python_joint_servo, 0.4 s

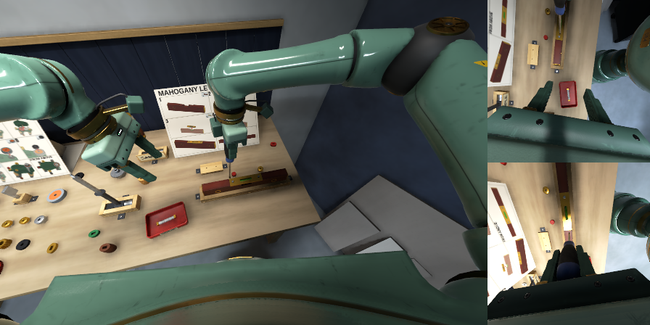R joints 101 12 -100 97 124 -92 5, 411 15 268, 1 5 -100, -96 -28 -2, 29. L joints 110 65 -105 130 127 -81 -2, 345 202 304, 1 -33 -95, -100 -5 1, 60. Torso joints 440. Base. Head -4 54. Camera 108 -3 627, 58 -4 -81, -6 -100 0
right.servo_j([1.770, 0.205, -1.752, 1.688, 2.172, -1.610, 0.083])
right.gripper.move(0.029)
left.servo_j([1.924, 1.142, -1.837, 2.273, 2.225, -1.419, -0.040])
left.gripper.move(0.060)
torso.move(0.440)
base.move(0.000, 0.000, 0.000)
head.move(-0.063, 0.950)

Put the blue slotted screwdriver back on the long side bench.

right.servo_j([1.759, 0.467, -1.729, 1.956, 2.028, -1.236, 0.668])
right.gripper.move(0.000)
left.servo_j([1.746, 0.992, -1.709, 2.228, 2.148, -1.002, -0.183])
head.move(-0.064, 0.949)
